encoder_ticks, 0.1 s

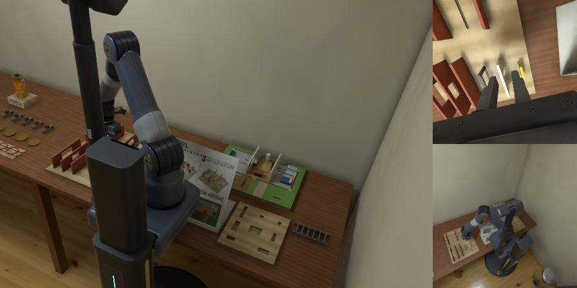R joints -64 45 95 -1 40 64, 248 389 131, 1 0 -100, 1 -100 0, 26. Torso joints 591. Base. Camera -732 -497 1062, 76 30 -57, 42 -90 8
1316,2560,3127,2038,2502,2780,26,591,0,0,2048

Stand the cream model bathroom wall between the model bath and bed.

1262,2585,3126,2044,2481,2830,26,591,0,0,2048
